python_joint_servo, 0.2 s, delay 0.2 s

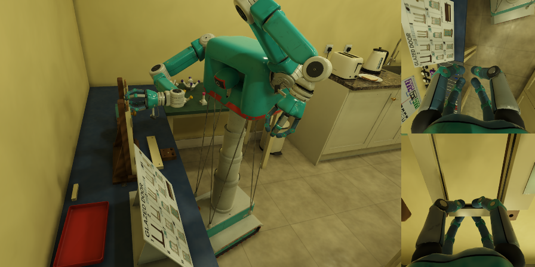R joints 59 22 -71 100 -29 -102 46, 565 -100 1126, 96 -29 1, 19 64 74, 22, tips 0 -17 122, 18 0 122, 0 18 122, -18 0 122. L joints 141 16 117 135 -112 -72 -76, 274 442 1199, 30 -15 -94, -81 -56 -16, 19, tips 0 16 123, 17 0 123, 0 -16 123, -17 0 123. Torso joints 552. Base. Camera 833 828 1585, -49 -68 -55, -84 54 7
right.servo_j([1.032, 0.385, -1.247, 1.744, -0.505, -1.783, 0.812])
right.gripper.move(0.022)
right.move_thumb(0.000, -0.017, 0.122)
right.move_index(0.018, 0.000, 0.122)
right.move_middle(0.000, 0.018, 0.122)
right.move_ring(-0.018, 0.000, 0.122)
left.servo_j([2.465, 0.274, 2.047, 2.354, -1.955, -1.263, -1.322])
left.gripper.move(0.019)
left.move_thumb(0.000, 0.016, 0.123)
left.move_index(0.017, 0.000, 0.123)
left.move_middle(0.000, -0.016, 0.123)
left.move_ring(-0.017, 0.000, 0.123)
torso.move(0.552)
base.move(0.000, 0.000, 0.000)

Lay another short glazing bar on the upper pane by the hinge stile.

right.servo_j([1.032, 0.381, -1.257, 1.735, -0.503, -1.783, 0.796])
right.gripper.move(0.006)
right.move_thumb(0.000, -0.004, 0.116)
right.move_index(-0.005, 0.000, 0.108)
right.move_middle(-0.001, -0.006, 0.108)
right.move_ring(0.002, 0.000, 0.112)
left.move_index(0.018, 0.000, 0.123)
left.move_middle(0.000, -0.017, 0.123)
